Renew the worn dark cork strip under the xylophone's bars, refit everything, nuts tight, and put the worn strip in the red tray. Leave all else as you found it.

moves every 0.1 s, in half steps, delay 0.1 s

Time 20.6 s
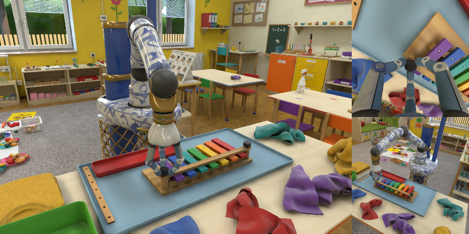C520 R490596404500600500562500579024t500481646i517510647m482510646e464503474

R500502500500392500500
R502502501500394500500
R502502501500424500500
R500502500500468500500
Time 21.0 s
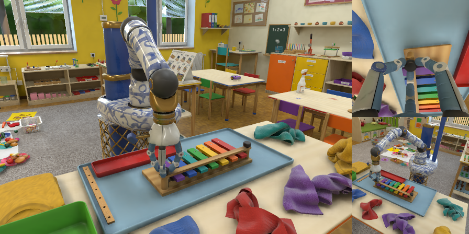C520 R490596404500600500495500600024t500481646i517510647m482510646e460504473

Rt500503499i494496497m506499498
Rm505499498
Ri495496498
Rt500502499i498498499m502499499
R500502500500504500500t500500499i501500500m500499500
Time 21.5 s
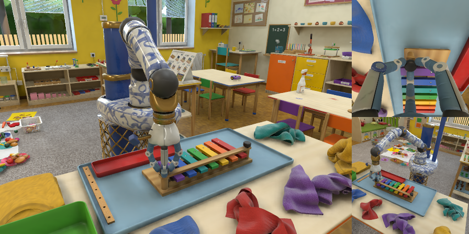C520 R490596404500600500492500600024t500481647i517510647m482510646e460505473

R500502500500520500500t500499500i501501500m499500500
R500504500500540500500t500498500i501501500m499501500
R500502500500568500500t500498500i502501500m498501500
R500502500500594500500t500496500i503502500m497502500
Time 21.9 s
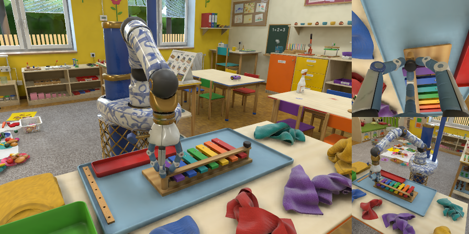C520 R490596404500600500522500598028t500478646i519511647m481511647e462504473

R499502502500608500500t500497500
R501502503500612500500
R500502500500614500500
R500502500500612500500
